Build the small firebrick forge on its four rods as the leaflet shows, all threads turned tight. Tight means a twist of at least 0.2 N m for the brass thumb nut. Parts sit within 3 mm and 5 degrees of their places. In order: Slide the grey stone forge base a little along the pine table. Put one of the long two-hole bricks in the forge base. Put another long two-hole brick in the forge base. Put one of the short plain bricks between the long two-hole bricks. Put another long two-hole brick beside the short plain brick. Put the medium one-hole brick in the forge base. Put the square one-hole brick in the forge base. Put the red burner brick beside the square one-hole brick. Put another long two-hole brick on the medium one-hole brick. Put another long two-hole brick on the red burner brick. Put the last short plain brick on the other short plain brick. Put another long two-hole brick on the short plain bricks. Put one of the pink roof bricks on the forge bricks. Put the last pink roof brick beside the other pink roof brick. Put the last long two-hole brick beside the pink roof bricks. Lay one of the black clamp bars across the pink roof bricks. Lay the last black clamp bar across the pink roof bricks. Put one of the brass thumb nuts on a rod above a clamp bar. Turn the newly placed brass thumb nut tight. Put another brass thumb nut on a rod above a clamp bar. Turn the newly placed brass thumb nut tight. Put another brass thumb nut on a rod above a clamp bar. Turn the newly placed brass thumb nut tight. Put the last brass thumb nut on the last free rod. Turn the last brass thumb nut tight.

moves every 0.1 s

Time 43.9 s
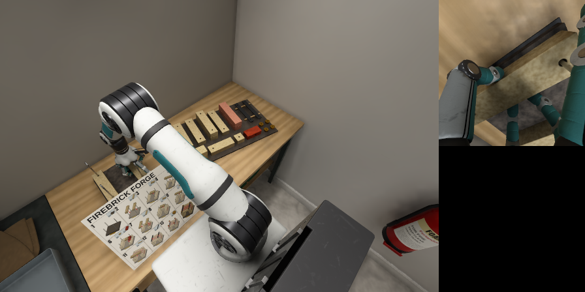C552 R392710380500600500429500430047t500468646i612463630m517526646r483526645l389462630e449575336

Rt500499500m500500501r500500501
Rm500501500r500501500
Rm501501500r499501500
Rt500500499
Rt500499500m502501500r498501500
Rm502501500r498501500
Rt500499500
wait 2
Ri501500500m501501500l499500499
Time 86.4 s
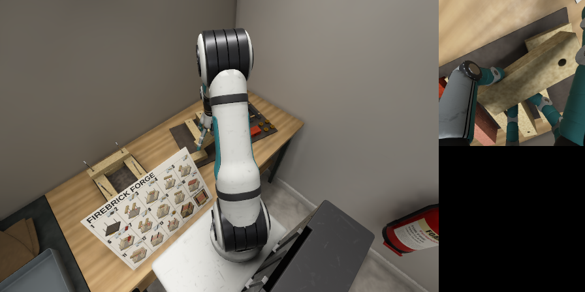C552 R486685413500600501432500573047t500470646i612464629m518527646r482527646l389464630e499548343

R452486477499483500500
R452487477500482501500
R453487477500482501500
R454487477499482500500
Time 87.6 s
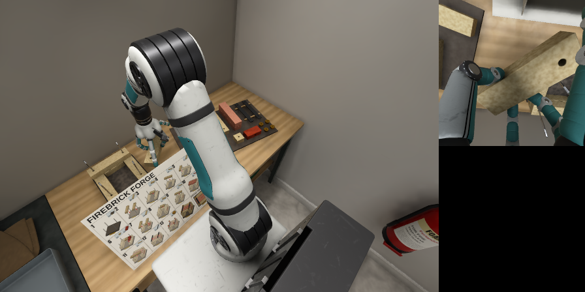C552 R427670386500600501400500506047t500470646i612464629m518527646r482527646l389464630e477543324

R454487478499483501500
R454487478500482501500
R453486478500482501500
R453487478500482501500
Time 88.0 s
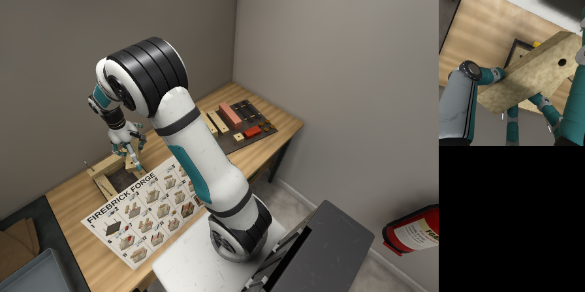C552 R404664375500600501403501476047t500470646i612464629m518527646r482527646l389464630e469545321

R454487478499482500500
R454487478499483500500
R454487478500483501500
R454488478500482501500
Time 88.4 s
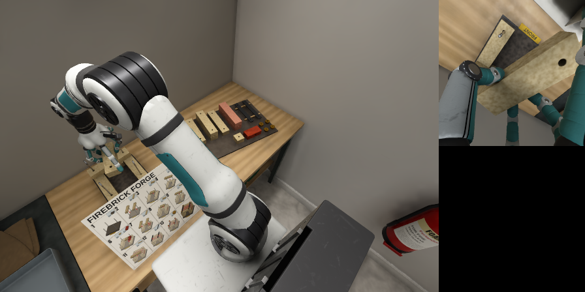C552 R384659365501600500412501452047t500470646i612464629m518527646r482527646l389464630e461549318

R454491478500482500500
R458506481499484500500
R465521484499487501500
R480529490500492501500
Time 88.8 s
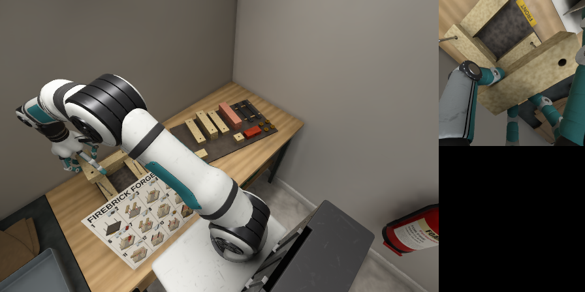C552 R365662357501600500426501432047t500470646i612464629m518527646r482527646l389464630e450559317

R493526495
R501515499
hold
hold
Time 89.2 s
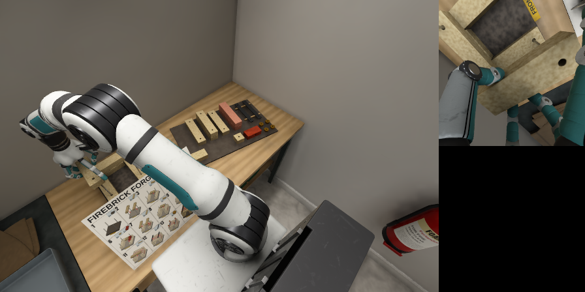C552 R363670356500600500428501430047t500470646i612464629m518527646r482527646l389464630e447562317

hold
R501498500
hold
R502498501
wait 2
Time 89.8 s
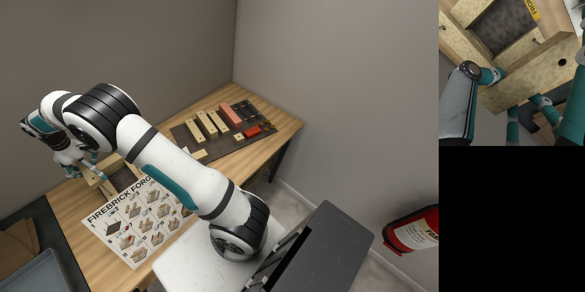C552 R363669356500600500428500430047t500470646i612464629m518527646r482527646l389464630e447562317

R502498500
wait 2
R502501500
R503504500499499500500
R503507500
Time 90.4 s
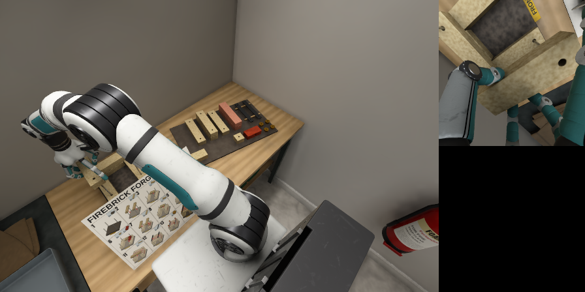C552 R363670356500600500428500430047t500470646i612464629m518527646r482527646l389464630e446563317

R502507500500500500500
R501504499
hold
R502499500
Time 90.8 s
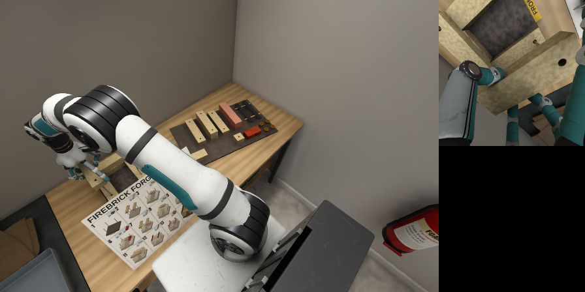C552 R363673356500600500428500430047t500470646i612464629m518527646r482527646l389464630e446563317

hold
hold
hold
R501510500
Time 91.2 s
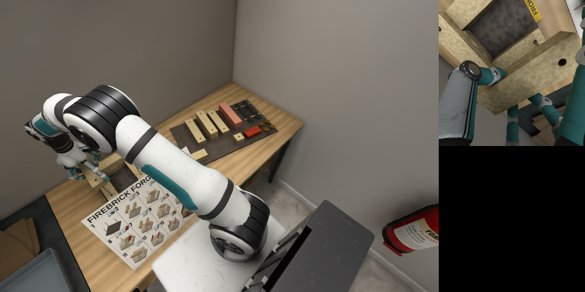C552 R364673356500600500428500430047t500470646i612464629m518527646r482527646l389464630e446563318

R501523500
R502533500
R502535500
R502537500
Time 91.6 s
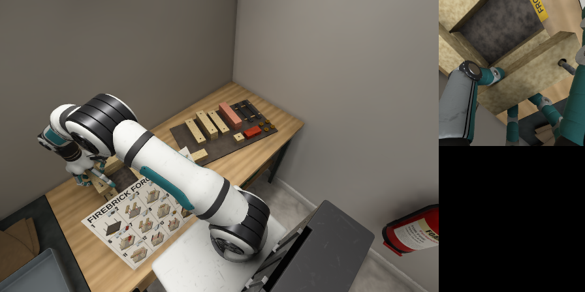C552 R364688356501600500428500430047t500470646i612464629m518527646r482527646l389464630e442570319

R501537499
R501531499
R502524500
R502512500
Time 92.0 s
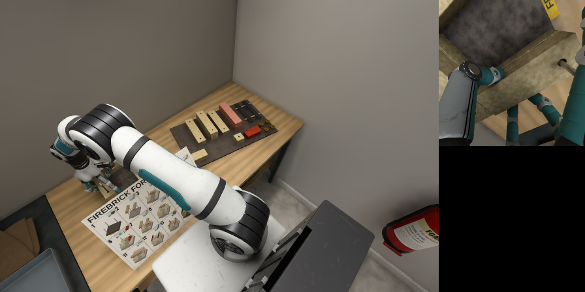C552 R364701356501600500428500430047t500470646i612464629m518527646r482527646l389464630e438577321

hold
hold
hold
R502499500t500517492m492486494r508487494
Rt500499500m500499500r500499500
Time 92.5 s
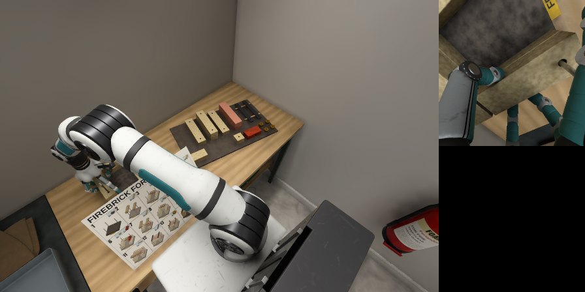C552 R364701356500600500428500430048t500469646i612464629m518527646r482527646l389464630e438578321

Rm500501500r500501500
Rr499501500
Rt500501500m501501500
Rt500500499r499501500
R501499500t500498500m502502500r498502500
Rt500498499
hold
Rt500499500m501500500r499500500
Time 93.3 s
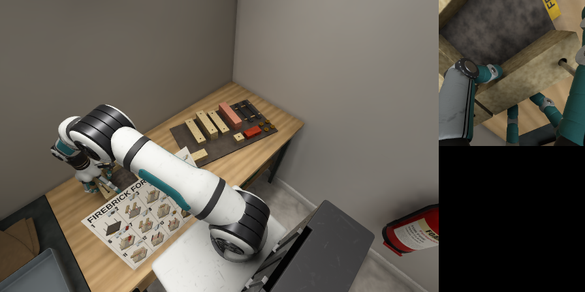C552 R364701356501600500428500430057t500464646i612464629m521530647r479530646l389464630e438578321

Rt500499501l499500500
Rt500499501
Ri500500501m501500500
Rt500499500r499500500
Ri501500500
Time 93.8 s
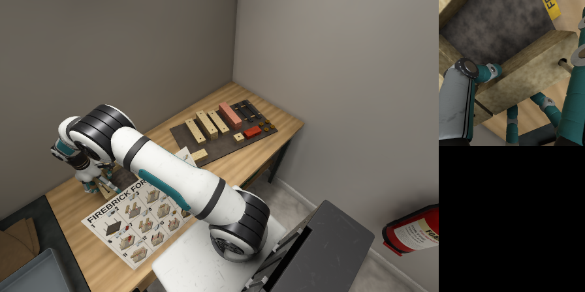C552 R364701356500600500428500430058t500463647i612464629m522530647r479530646l388464629e438578321

R501491500l500499500
R501476500
R503460501
R505450502500502501500
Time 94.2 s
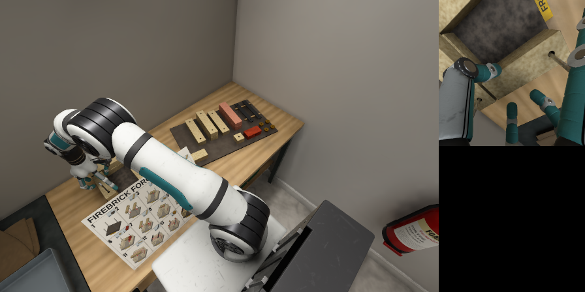C552 R364690356500600500428500430058t500463647i613464629m522530647r478530646l387463629e441573320

R512449508500507500500
R524456517500514500500
R535471525500520500500
R543488530500525500500
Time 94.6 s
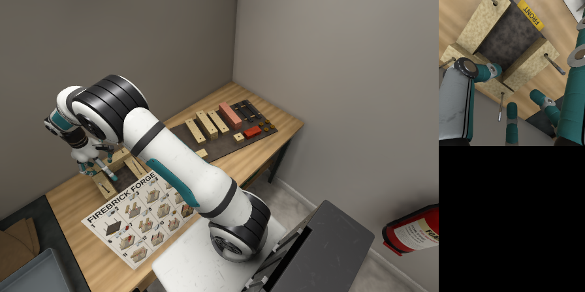C552 R375674365500600500414500449058t500463647i613464629m522530647r478530646l387463629e450560320

R545501533500527499500
R546507533500527499500
R546508533500527500500
R546508533500527500500
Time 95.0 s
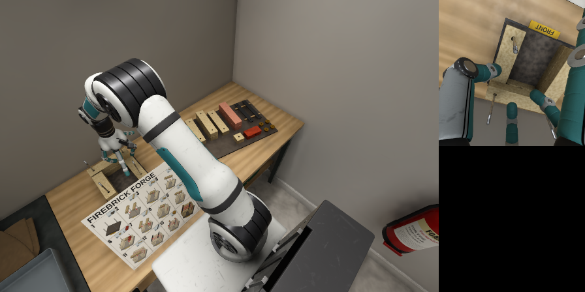C552 R394677379500600500401500487058t500463647i613464629m522530647r478530646l387463629e458556326

R546507533500527500500
R547508532500526500500
R548508531500525500500
R548508530500524499500
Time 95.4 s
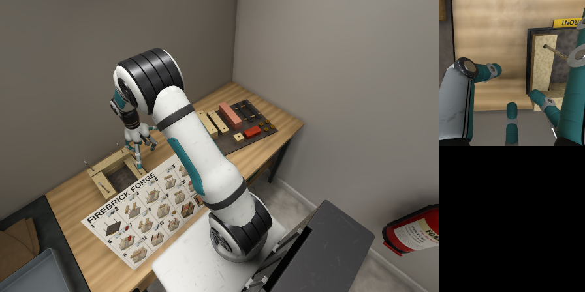C552 R414681392500600499403500526058t500463647i613464629m522530647r478530646l387463629e466554333

R548508529501522499500
R549508528501521500500
R550507526500520500500
R550507525500518500500
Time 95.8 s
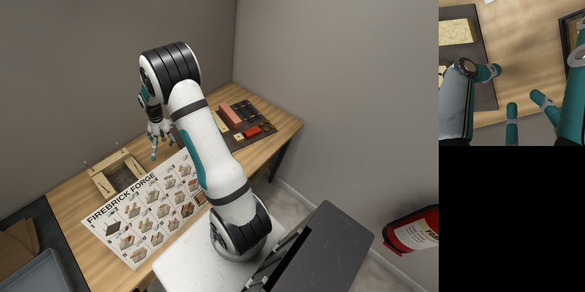C552 R434685404500600500416500554058t500463647i613464629m522530647r478530646l387463629e475554339

R551508523500516499500
R552508523500515499500
R552508521501514500500
R553509520501512500500
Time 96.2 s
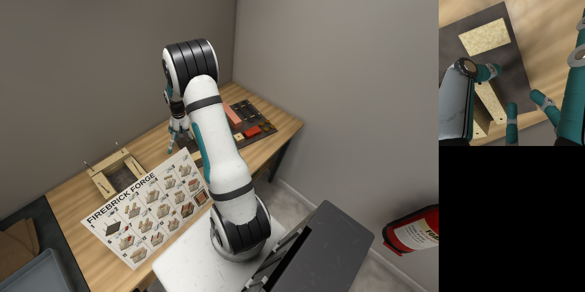C552 R456689413500600500429500571058t500463647i613464629m522530647r478530646l387463629e484555345

R553508518500510500500
R553508517500509499500
R553508515500508499500
R554508514500506500500
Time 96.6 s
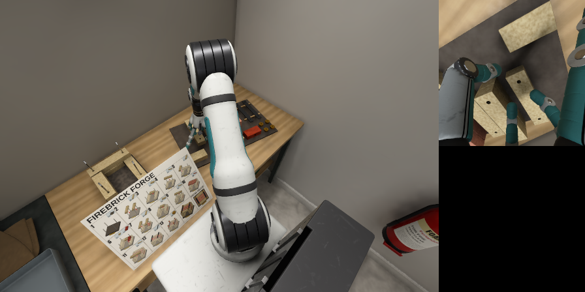C552 R476692420500600499438500579058t500463647i613464629m522530647r478530646l387463629e494557351

R554508513501505500500
R554508513501505499500
R554507514500505499500
R554508514500505500500
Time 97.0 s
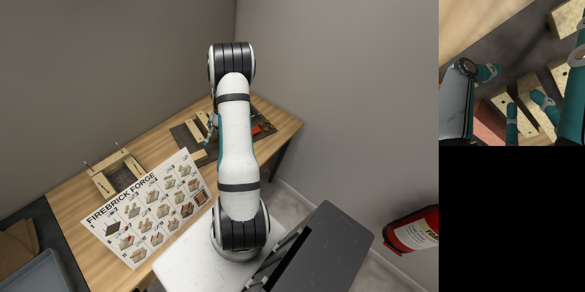C552 R502696427500600499445500584058t500463647i613464629m522530647r478530646l387463629e504560355

R554508513500505500500
R554508512501505499500
R547509510501504499500
R534512507
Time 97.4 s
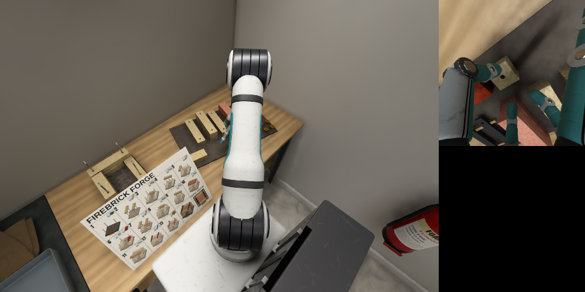C552 R521700431500600500450500587058t500463647i613464629m522530647r478530646l387463629e515566359

R519510504500502500500
hold
R501499499
hold
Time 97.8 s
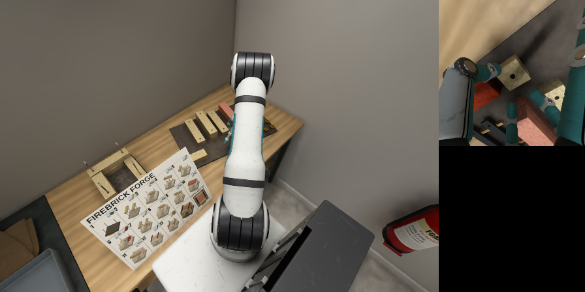C552 R526703433500600500452500587058t500463647i613464629m522530647r478530646l387463629e518568361

hold
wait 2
R499499498
hold
R499499498
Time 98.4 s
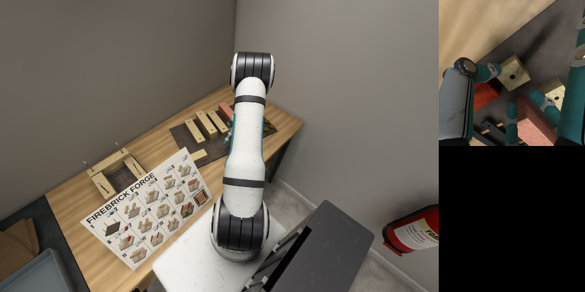C552 R526703433500600500452500587058t500463647i613464629m522530647r478530646l387463629e518568361

hold
hold
R499508499
R498517499
R498520499500501500500
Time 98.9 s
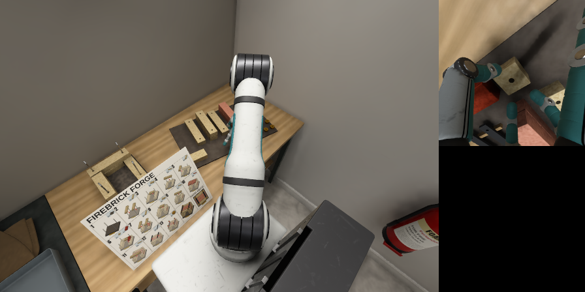C552 R525706433500600500452500587058t500463647i613464629m522530647r478530646l387463629e518571363

R500516499
R500509498
hold
R500499499
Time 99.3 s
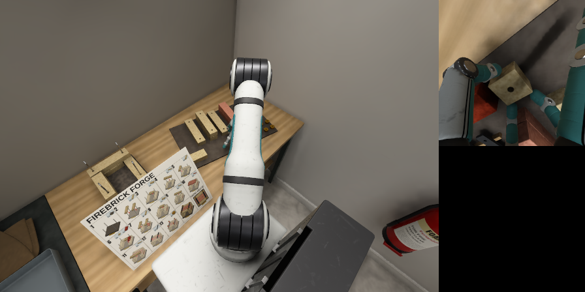C552 R525712432500600500452500588058t500463647i613464629m522530647r478530646l387463629e518574364

hold
Rt500502500m499498500r501499500
Rt500505500m497496500r503496500
Rt500505500m497496500
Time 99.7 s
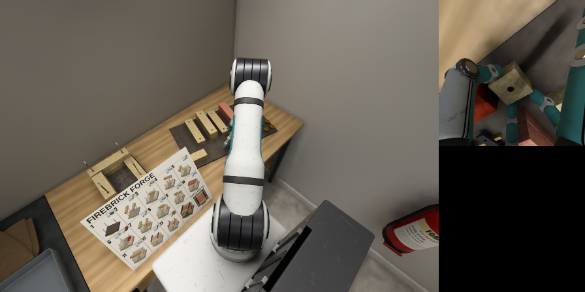C552 R525712433500600500452500588054t500466647i613464629m520528647r480529647l387463629e518574364

Rt500505500m497496500r503496500
Rt500506498i499500500m497496498r503496499
Rt500519491i497500503m490486493r509487493l502501502
Rt500529483i495501505m484478486r515478487l505502505
Rt500531481i494502505m484476485r516476485l507503506
Rt500531481i494502505m484475485r516476485l507503506
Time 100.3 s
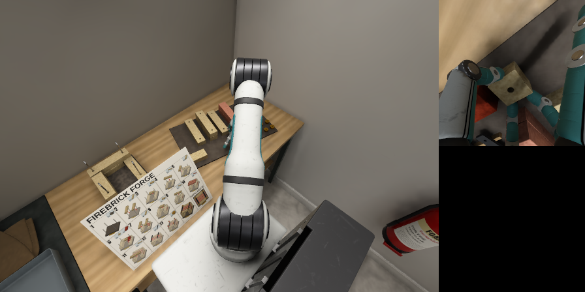C552 R525712433500600500452500588047t500469645i608465633m517527646r482527646l391465633e518574364

Rt500531482i493502506m485474485r516475485l506502505
Ri496501503l506502505
Rr515475485l506502504
hold
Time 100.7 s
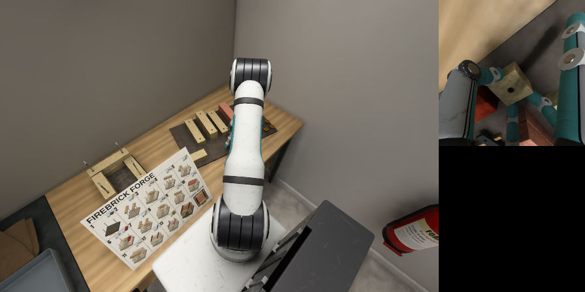C552 R525712433500600500452500588047t500470645i601467639m517527646r482527646l398467639e518574364

hold
Ri504499497m486474485l497499497
Ri506498495l489496491
Ri506498495
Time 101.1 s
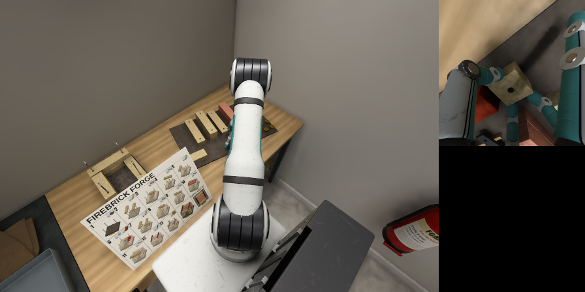C552 R525712433500600500452500588047t500470645i602467638m517527646r482527646l399467639e518574364

Ri506498494l493498495
Ri506498494l496499497
Ri505498494
Ri504499496
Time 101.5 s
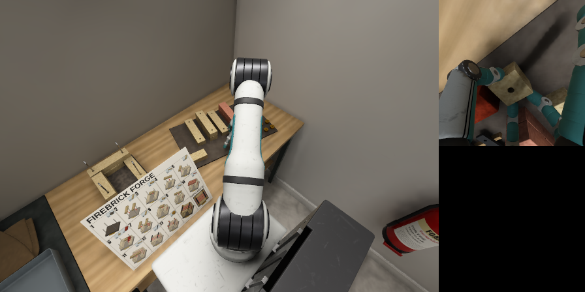C552 R525712433500600500452500588047t500470645i609465632m517527646r483527646l389464631e518574364

hold
hold
R498484498
R494468496
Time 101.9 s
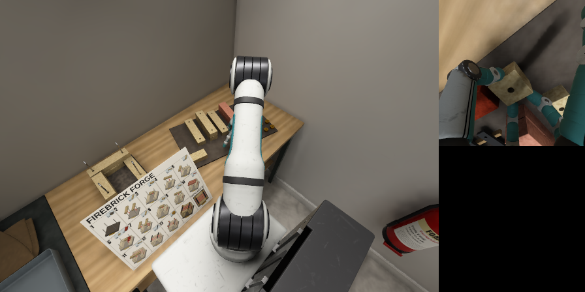C552 R524708432500600500452500588047t500470645i611464629m517527646r483527646l389464631e518572363

R485457491501499500500
R475457485500498500500
R464464480500497500500
R456474476500497500500
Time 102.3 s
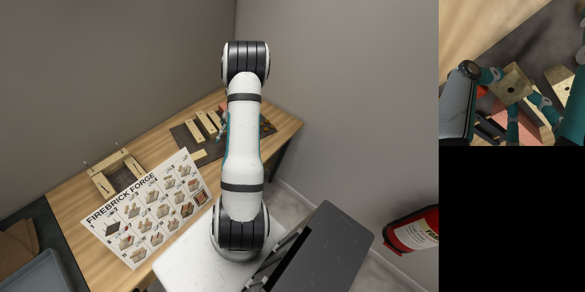C552 R512692426500600501450499586047t500470645i611464629m517527646r483527646l389464631e512559354

R453481474499497500500
R452484474499497500500
R452485474500497500500
R452485474500497500500
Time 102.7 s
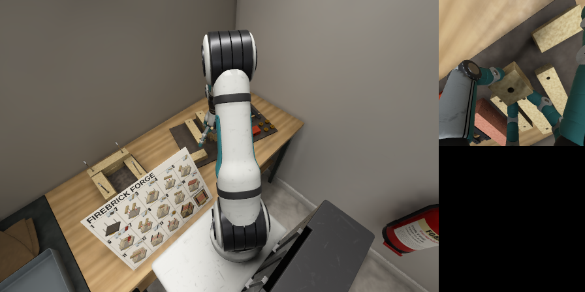C552 R492685415501600501446500584047t500470645i611464629m517527646r483527646l389464631e503550346

R453484474500497501500
R453485474499497501500
R452485474499497500500
R452485474500496500500
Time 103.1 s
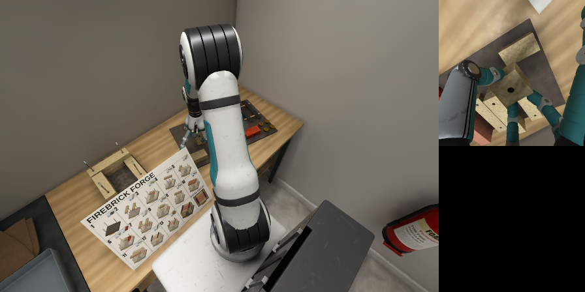C552 R471679405501600500442500582047t500470645i611464629m517527646r483527646l389464631e494545337

R452484474500496501500
R453484474500497501500
R453485474499497501500
R452485474499497501500
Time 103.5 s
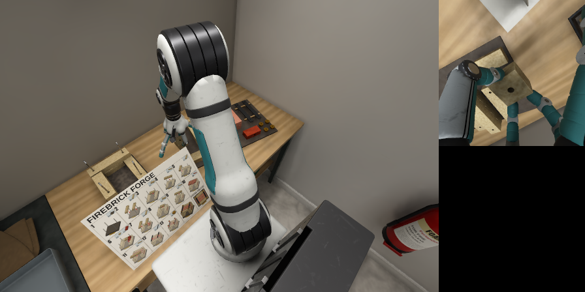C552 R450673394500600500438500579047t500470645i611464629m517527646r483527646l389464631e488541329

R452485475500497500500
R453485475500497500500
R453485475500497501500
R453484475500496501500
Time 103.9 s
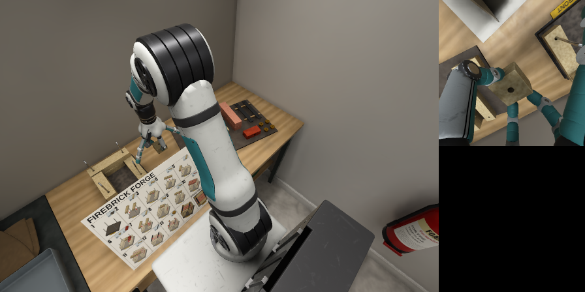C552 R432667385501600501435500576047t500470645i611464629m517527646r483527646l389464631e481540323

R453485475499496501500
R453485475499497501500
R453490475500497500500
R456497476500497500500
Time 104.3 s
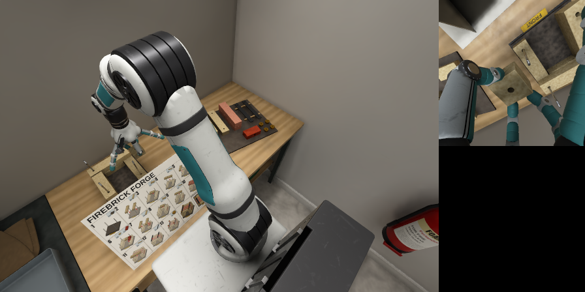C552 R409662373501600501431500572047t500470645i611464629m518527646r483527646l389464631e474541319

R470510484
R486519493
R498515498
R501505500
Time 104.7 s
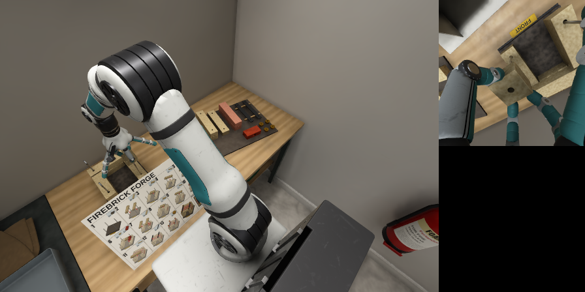C552 R403668369501600500430501572047t500470645i611464629m518527646r483527646l389464631e468545319

R502499500500499501500
hold
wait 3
R502499501
R503499501
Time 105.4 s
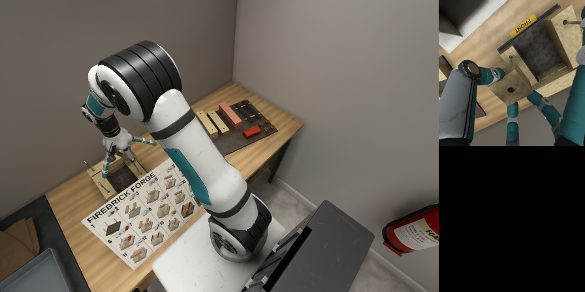C552 R403668370500600500430500571047t500470645i611464629m518527646r483527646l389464631e468545320

hold
hold
hold
R502502500
R502506500
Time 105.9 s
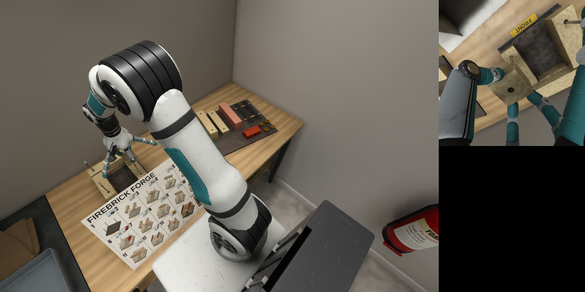C552 R403668370500600500430500571047t500470645i611464629m518527646r483527646l389464631e468545320

R502508500
R501508500
R501505500
hold
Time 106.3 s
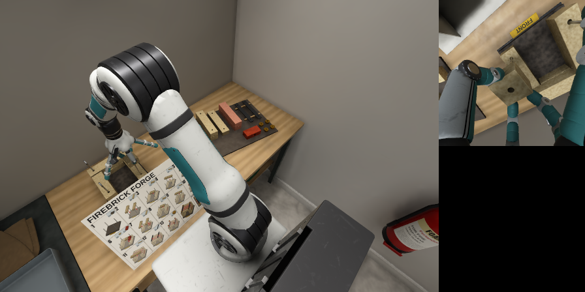C552 R403672370500600500430500571047t500470645i611464629m518527646r483527646l389464631e467546321

hold
R502510500
R502523500
R502534500
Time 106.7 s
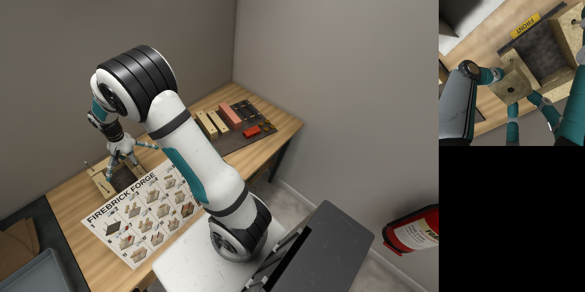C552 R403677370500600500430500571047t500470645i611464629m518527646r483527646l389464631e465548322

R501537500
R501538500
R502537500
R502532500
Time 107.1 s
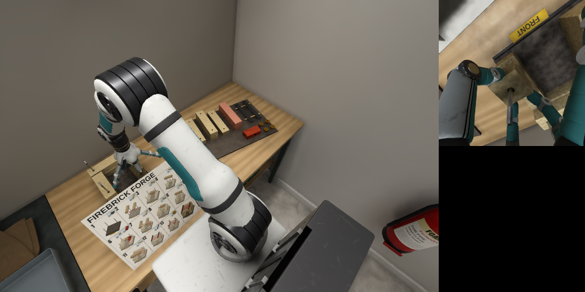C552 R403693370501600500430500571047t500470645i611464629m518527646r483527646l389464631e458556327

R502524500
R501513500
hold
hold
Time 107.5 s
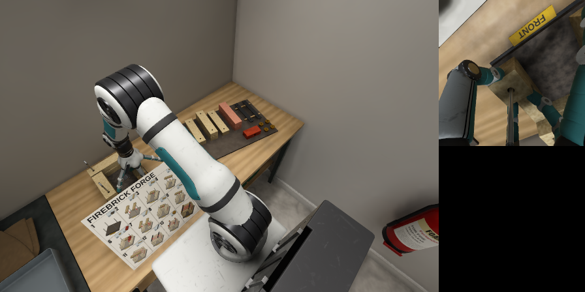C552 R403700370500600500430500571047t500469645i611464629m517527646r483527645l389464631e456560329

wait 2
Rt500524488m489480490r511481490
Rt500509497m496493498r504493498
Rt500499500m500500501r500500501
Rm500501500r500501500
Rt500500499m500501499r500501499
Rt500500499m501501499r499501499
hold
Rm501500500r499501500
